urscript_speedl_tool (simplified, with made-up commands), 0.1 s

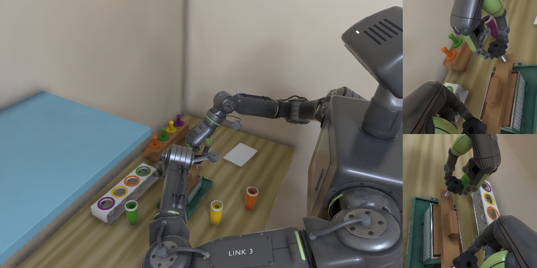R 21 699 842, 0 100 0, -87 0 -50, 15, tips 15 26 124, 15 66 125, 7 45 63, -10 43 56, -22 42 51. L -49 698 704, -1 100 0, 28 0 -96, 15, tips 15 -26 124, 15 -67 125, 7 -45 63, -10 -43 56, -22 -42 51. Base. Camera 817, 3 58 82, 100 -5 0

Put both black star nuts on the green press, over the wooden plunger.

right: speedl(in_tool([0.000, 0.000, 0.000, 0.00, 0.00, 0.00]), a=5)
right: rq_move(255)
right: set_thumb([0.000, 0.000, 0.000])
right: set_index([0.000, 0.000, 0.000])
right: set_middle([0.000, 0.000, 0.000])
right: set_ring([0.000, 0.000, 0.000])
right: set_little([0.000, 0.000, 0.000])
left: speedl(in_tool([0.000, 0.000, 0.000, 0.00, 0.00, 0.00]), a=5)
left: rq_move(254)
left: set_thumb([0.000, 0.000, 0.000])
left: set_index([0.000, 0.000, 0.000])
left: set_middle([0.000, 0.000, 0.000])
left: set_ring([0.000, 0.000, 0.000])
left: set_little([0.000, 0.000, 0.000])
set_base([0.000, 0.000, 0.00])
